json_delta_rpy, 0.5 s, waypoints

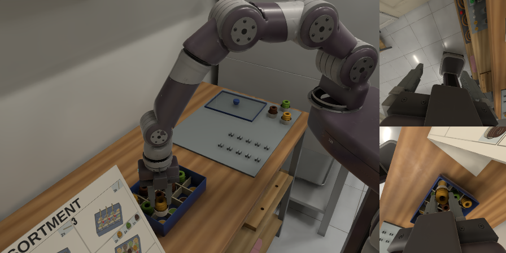R 514 -255 100, 1 0 -100, 97 -23 1, 30. L 426 232 267, 0 0 -100, 0 -100 0, 94. Base. Camera 682 311 727, -34 -76 -56, -91 40 0

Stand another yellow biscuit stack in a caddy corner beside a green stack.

{"right": {"position": {"x": -0.8, "y": -1.4, "z": -44.0}, "grip": 0.26}, "left": {"position": {"x": 0.2, "y": -0.1, "z": -0.1}}, "base": {"forward": 0.1, "left": 0.1, "turn_left": 0.0}}
